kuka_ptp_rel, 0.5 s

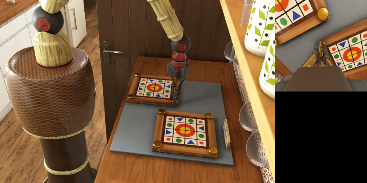R joints 4 27 41 82 0 30 120, 595 -38 64, -1 0 -100, -83 55 1, 0. Torso joints 416. Base. Camera 385 -1160 843, 2 83 -55, 100 -2 0

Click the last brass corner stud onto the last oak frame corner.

PTP_REL {A1 0.03, A2 -9.31, A3 -1.12, A4 6.39, A5 -0.09, A6 3.56, A7 0.03}
GRIP(50.9)
